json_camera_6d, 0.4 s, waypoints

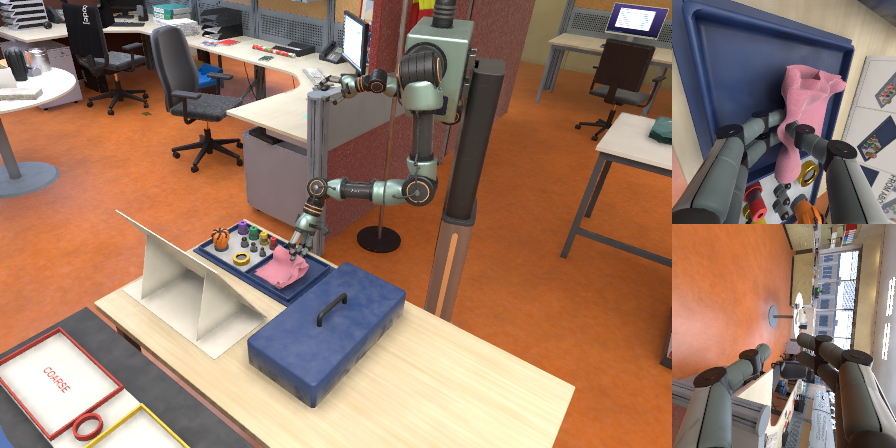R -52 -539 1901, -92 7 38, -25 -85 -45, 28, tips 0 -23 146, 12 22 146, -12 23 147. L -132 105 1505, -35 93 10, -48 -9 -87, 0, tips 0 9 145, 12 -6 146, -12 -5 146. Base. Camera 966, 4 -84 -55
{"right": {"position": [-0.052, -0.539, 1.901], "rotation": [-0.297, 0.514, -0.805, -0.255, -0.855, -0.452], "gripper": 0.028, "thumb": [0.000, -0.023, 0.146], "index": [0.012, 0.022, 0.146], "middle": [-0.012, 0.023, 0.147]}, "left": {"position": [-0.132, 0.105, 1.505], "rotation": [0.800, 0.358, -0.482, -0.484, -0.089, -0.870], "gripper": 0.000, "thumb": [0.000, 0.009, 0.145], "index": [0.012, -0.006, 0.146], "middle": [-0.012, -0.005, 0.146]}, "base": [0.000, 0.000, 0.000]}

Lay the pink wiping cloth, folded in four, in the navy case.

{"right": {"position": [-0.052, -0.539, 1.901], "rotation": [-0.296, 0.515, -0.804, -0.255, -0.854, -0.453], "gripper": 0.028, "thumb": [0.000, -0.023, 0.146], "index": [0.012, 0.022, 0.146], "middle": [-0.012, 0.023, 0.146]}, "left": {"position": [-0.128, 0.108, 1.515], "rotation": [0.795, 0.362, -0.487, -0.471, -0.139, -0.871], "gripper": 0.000, "thumb": [0.000, -0.016, 0.131], "index": [0.012, 0.013, 0.136], "middle": [-0.012, 0.014, 0.136]}, "base": [0.000, 0.000, 0.000]}
